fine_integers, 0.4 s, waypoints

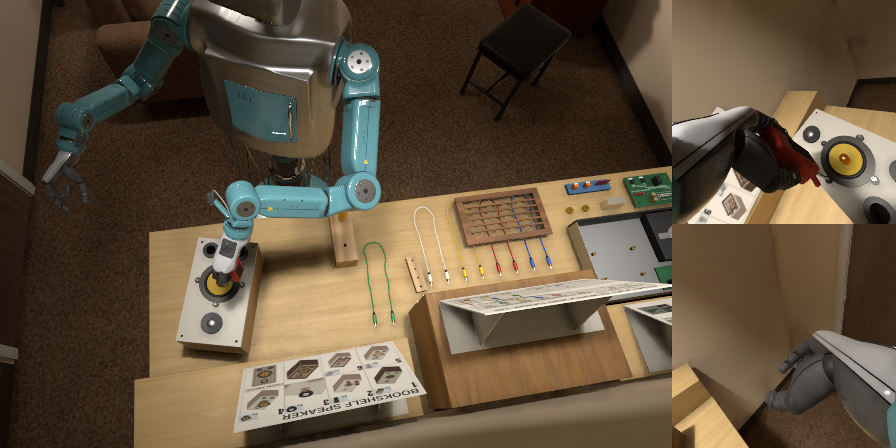R 499 -391 1127, 55 54 -64, 70 -71 0, 20, tips 15 22 124, 16 71 125, 6 43 74. L 548 65 1145, -1 -3 -100, -100 5 1, 36, tips 11 -20 124, 25 -72 125, 8 -71 126. Base. Camera 805 370 2238, -38 -7 -92, -28 96 4
49925,-39066,112688,-23942,-9879,-11185,1973,1514,2229,12391,1561,7099,12485,612,4305,7422,54776,6493,114499,21440,-22615,232,3630,1097,-2040,12385,2485,-7204,12546,763,-7135,12550,0,0,0

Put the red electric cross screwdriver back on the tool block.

49720,-39052,112759,-24056,-9725,-11156,1983,1498,2232,12391,1555,7076,12480,609,4318,7447,54740,6438,115752,21241,-22827,328,2080,1799,-5243,11388,2235,-5562,12131,564,-5540,11956,-29,35,4
